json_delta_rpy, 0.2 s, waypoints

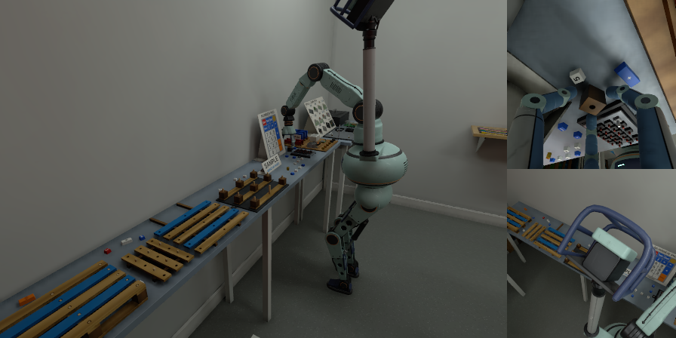R 485 -126 825, -14 14 -98, -93 -37 7, 50, tips 0 -33 147, 29 17 147, -29 16 146. Base. Camera -328 1642 1433, 49 -79 -37, -85 -53 -2

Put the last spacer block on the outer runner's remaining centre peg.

{"arm": {"position": {"x": 0.0, "y": 0.0, "z": 0.1}, "grip": 0.27, "thumb": {"thumb_x": 0.0, "thumb_y": 9.0, "thumb_z": 0.0}, "index": {"index_x": -7.5, "index_y": -4.5, "index_z": 0.0}, "middle": {"middle_x": 7.5, "middle_y": -4.5, "middle_z": 0.0}}, "base": {"forward": 0.0, "left": -0.1, "turn_left": 0.0}}
